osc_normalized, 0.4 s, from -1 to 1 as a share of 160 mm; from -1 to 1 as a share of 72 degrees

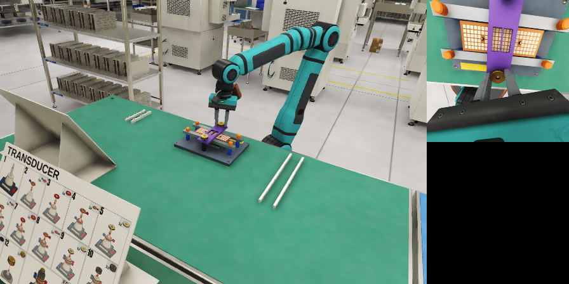R 305 -269 884, 0 -1 -100, -3 -100 1, 29. Camera 1453 -149 1460, -86 -11 -50, -16 99 6

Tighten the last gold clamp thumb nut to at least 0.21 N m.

[-0.004, 0.004, 0.000, 0.000, 0.000, 0.000, -0.08]
